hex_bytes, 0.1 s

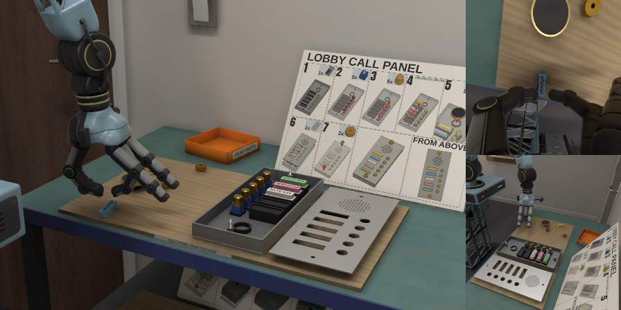R -240 510 1139, 8 100 -2, 97 -9 -22, 16, tips 0 -21 157, 30 125 157, 0 19 160, -30 125 157. Camera 557, 0 35 94, 100 -1 0

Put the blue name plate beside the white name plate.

8007FE817800800800E53800800800800800800800800800800800800
